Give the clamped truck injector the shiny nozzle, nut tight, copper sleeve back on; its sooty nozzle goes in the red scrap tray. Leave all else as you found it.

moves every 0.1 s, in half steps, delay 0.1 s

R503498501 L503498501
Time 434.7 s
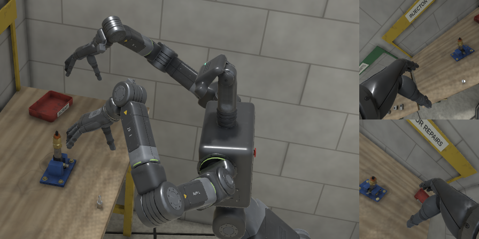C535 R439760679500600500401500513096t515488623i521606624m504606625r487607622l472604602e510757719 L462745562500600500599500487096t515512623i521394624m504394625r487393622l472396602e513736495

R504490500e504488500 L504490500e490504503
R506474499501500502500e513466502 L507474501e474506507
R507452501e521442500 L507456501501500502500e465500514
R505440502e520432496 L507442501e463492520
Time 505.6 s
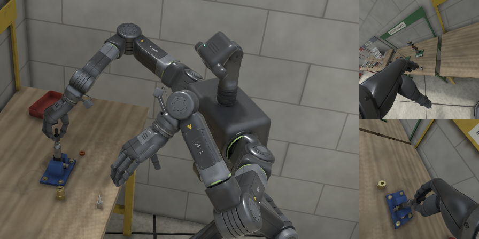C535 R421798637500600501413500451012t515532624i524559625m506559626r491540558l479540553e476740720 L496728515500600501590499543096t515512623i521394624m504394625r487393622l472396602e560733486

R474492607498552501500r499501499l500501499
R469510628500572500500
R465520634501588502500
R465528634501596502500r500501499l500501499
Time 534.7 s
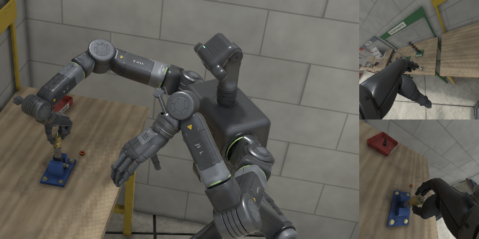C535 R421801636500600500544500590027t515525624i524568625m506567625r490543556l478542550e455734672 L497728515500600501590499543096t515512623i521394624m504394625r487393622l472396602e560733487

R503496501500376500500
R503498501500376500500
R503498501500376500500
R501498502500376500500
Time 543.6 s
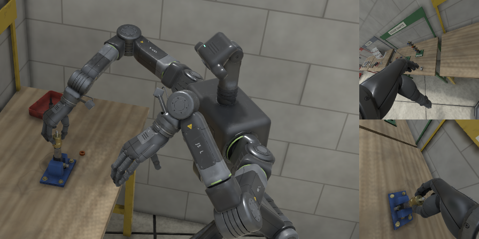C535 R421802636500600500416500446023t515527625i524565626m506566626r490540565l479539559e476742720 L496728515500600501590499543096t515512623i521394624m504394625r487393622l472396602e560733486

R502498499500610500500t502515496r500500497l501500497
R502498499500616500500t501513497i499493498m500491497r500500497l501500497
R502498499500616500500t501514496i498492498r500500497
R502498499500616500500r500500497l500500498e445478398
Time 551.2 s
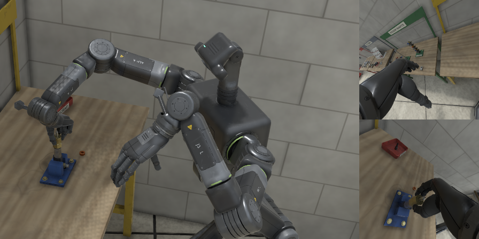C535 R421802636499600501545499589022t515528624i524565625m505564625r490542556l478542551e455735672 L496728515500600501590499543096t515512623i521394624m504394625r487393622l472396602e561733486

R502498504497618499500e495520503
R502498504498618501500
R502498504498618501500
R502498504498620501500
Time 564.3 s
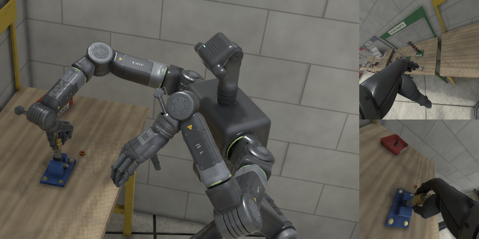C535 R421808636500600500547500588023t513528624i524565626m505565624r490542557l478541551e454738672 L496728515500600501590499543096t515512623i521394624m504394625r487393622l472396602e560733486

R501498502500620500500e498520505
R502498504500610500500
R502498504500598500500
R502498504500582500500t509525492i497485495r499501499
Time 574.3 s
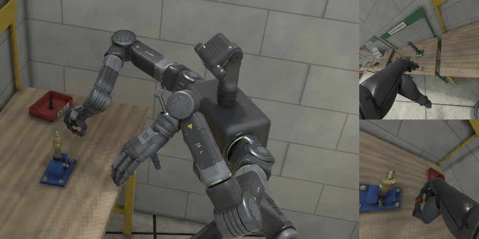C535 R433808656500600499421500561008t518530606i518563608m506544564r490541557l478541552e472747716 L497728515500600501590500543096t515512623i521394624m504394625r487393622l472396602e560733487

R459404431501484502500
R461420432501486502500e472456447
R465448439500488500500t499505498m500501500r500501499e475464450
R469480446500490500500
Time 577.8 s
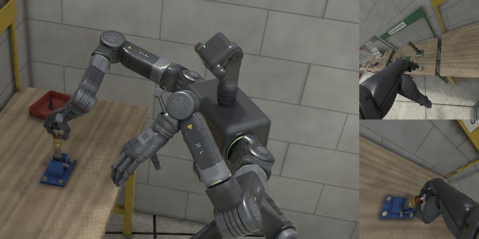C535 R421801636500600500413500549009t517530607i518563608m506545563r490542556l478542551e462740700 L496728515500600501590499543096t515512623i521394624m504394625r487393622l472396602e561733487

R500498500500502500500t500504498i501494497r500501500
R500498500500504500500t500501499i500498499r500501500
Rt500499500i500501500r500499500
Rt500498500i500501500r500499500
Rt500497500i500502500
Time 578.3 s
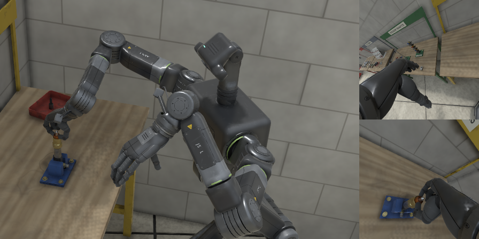C535 R421801636500600500414500550009t517530607i518563608m506545563r490543556l478542551e462740700 L496728515500600501590499543096t515512623i521394624m504394625r487393622l472396602e561733487

R503494501t500497500i500502500
R503482501500498500500t499494500i499507500m500499502r500500501l500499501
R503464501500496500500t499490501i499511500m500499505r500498503
R503434501t498488502i498513501m500500506r500499506l501498505
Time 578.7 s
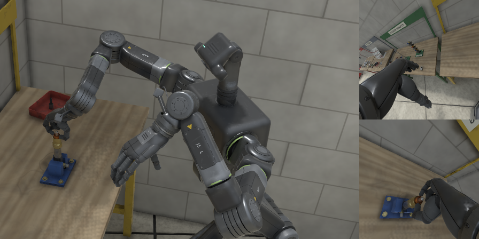C535 R421800636500600500413500550015t517526607i517567608m506545563r490542556l478542551e462740700 L496728515500600501590499543096t515512623i521394624m504394625r487393622l472396602e561733487

R507408501t499492501m500500506l500499503
R528396505m500500506r500500503l501498504
R554398512m500499505r500500502l500499504
R575412517r500500502e527454522
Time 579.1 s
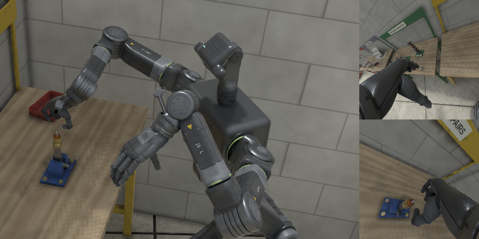C535 R423785637500600500413500549032t515514608i516579609m506544571r490541562l478540555e464735701 L496728515500600501590499543096t515512623i521394624m504394625r487393622l472396602e561733487

R580428518r500500502e534442521
R575446517r500500502l501500501e535444518
R564462513r500500502e530454513
R546476509e521470509
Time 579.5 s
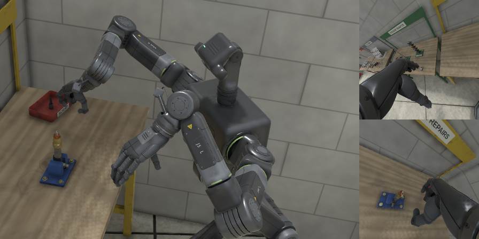C535 R437771640499600500413500549032t515514608i515580609m506544574r490540564l478539559e470725706 L497728515500600501590499543096t515512623i521394624m504394625r487393622l472396602e561733487

R528484505l500500501e514478504
R513492502e507488501
hold
hold
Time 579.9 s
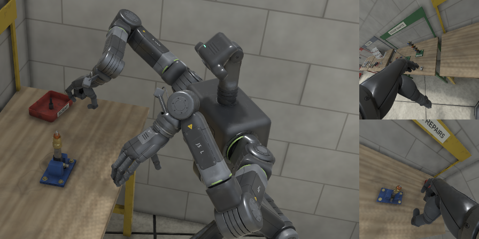C535 R443768641500600500413500549032t515514608i515580609m506544574r490540566l479539560e473721707 L497728515500600501590499543096t515512623i521394624m504394625r487393622l472396602e561733486

hold
hold
R503498501
hold
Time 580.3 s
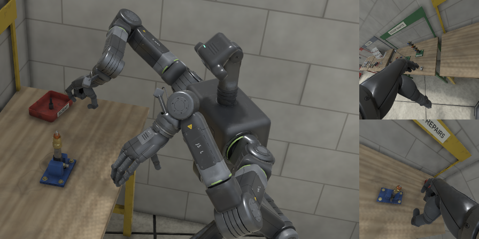C535 R443768641500600500413500549032t515514608i515580609m506544574r490541566l479539560e473721707 L496728515500600501590499543096t515512623i521394624m504394625r487393622l472396602e561733487

hold
hold
hold
hold
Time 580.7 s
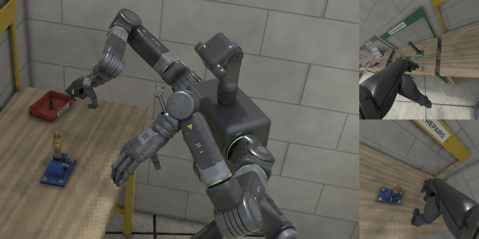C535 R443768641500600500413500549032t515514608i515580609m506544574r490541566l479539560e473721707 L497728515500600501590499543096t515512623i521394624m504394625r487393622l472396602e561733487

done
